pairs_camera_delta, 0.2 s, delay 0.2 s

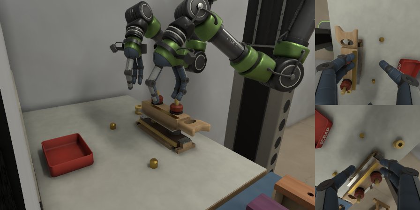R -85 -81 735, -3 94 33, 20 -32 93, 56, tips 0 -37 146, 12 36 146, -12 36 147. L 26 -25 585, -3 94 33, -81 17 -56, 55, tips 0 36 145, 12 -36 147, -12 -36 147. Base. Camera 1203, 2 -94 -34

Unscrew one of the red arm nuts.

R: position x=+82 y=+20 z=+14 rotation rx=-0.3 ry=+7.9 rz=+2.8 thumb thumb_x=+0 thumb_y=+0 thumb_z=-1 index index_x=+0 index_y=+1 index_z=+0 middle middle_x=+0 middle_y=+0 middle_z=+0 | L: position x=+35 y=-3 z=+79 rotation rx=+0.4 ry=+7.2 rz=+2.0 grip=+1 thumb thumb_x=+0 thumb_y=+1 thumb_z=+0 index index_x=+0 index_y=+0 index_z=+0 middle middle_x=+0 middle_y=+0 middle_z=+0 | base forward=+0 left=+0 turn_left=+0.0
